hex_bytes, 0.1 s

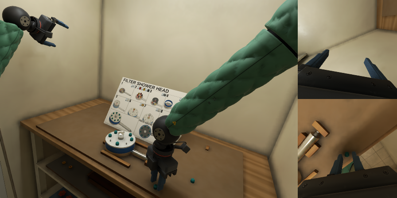R 85 448 441, 0 100 0, 53 0 -85, 29. L -464 16 897, 28 22 93, -58 82 -2, 110. Base. Camera 486, 4 32 95, 99 -12 0

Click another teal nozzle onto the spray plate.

8047FE825800800800BC1800800800800800800000800800800
